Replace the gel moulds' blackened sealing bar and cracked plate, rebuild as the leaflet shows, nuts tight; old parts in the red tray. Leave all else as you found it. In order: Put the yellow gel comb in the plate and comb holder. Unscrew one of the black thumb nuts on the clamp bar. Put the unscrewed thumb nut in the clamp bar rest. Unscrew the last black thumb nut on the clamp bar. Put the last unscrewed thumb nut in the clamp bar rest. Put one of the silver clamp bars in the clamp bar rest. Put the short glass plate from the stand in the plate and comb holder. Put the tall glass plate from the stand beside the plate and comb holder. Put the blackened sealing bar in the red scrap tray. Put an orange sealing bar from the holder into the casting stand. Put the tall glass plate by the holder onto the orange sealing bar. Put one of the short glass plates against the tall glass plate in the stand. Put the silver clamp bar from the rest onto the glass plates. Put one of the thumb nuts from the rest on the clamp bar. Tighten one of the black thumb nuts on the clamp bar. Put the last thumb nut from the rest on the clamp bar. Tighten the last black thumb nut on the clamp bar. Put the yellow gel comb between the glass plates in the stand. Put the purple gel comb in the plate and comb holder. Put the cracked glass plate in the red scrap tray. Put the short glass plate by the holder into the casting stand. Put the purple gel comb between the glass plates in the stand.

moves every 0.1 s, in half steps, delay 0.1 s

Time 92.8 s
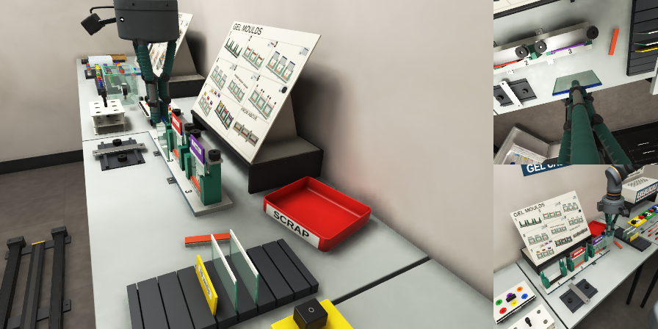C528 R457549386500600501582501443006e408449366

R571512414
R574512417
R579512421
R582512424
R583514427
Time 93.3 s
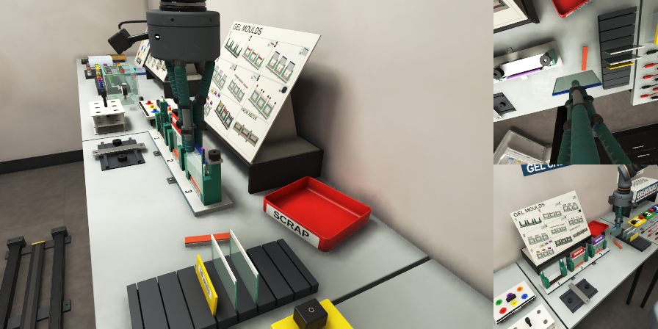C528 R477552364500600501582501443006e423456356

R585516429499502497500
R586520432
R585526434
R583536439
R577546446
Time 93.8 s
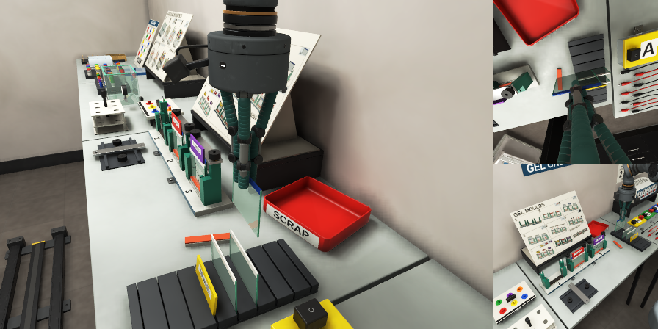C528 R500559345500600501581501442006e442476346

R557556462
R535558478
R517544493
R506528500
R501514503
